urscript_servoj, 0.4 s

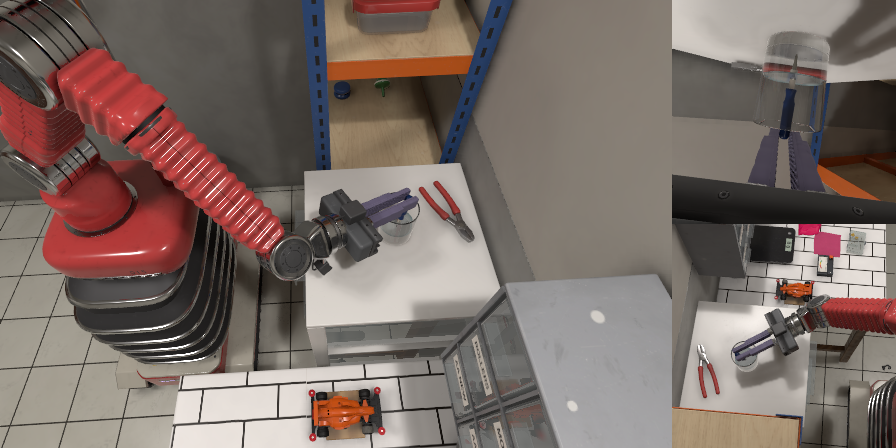R joints -61 36 104 107 62 -141, 159 717 290, -49 85 -18, -87 -50 0, 14. Camera 588 561 874, -54 2 -84, 6 100 -2
servoj([-1.0581, 0.6196, 1.8153, 1.8728, 1.0847, -2.4567])
rq_move(228)

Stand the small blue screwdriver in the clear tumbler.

servoj([-1.0586, 0.6191, 1.8163, 1.8729, 1.0846, -2.4567])
rq_move(204)
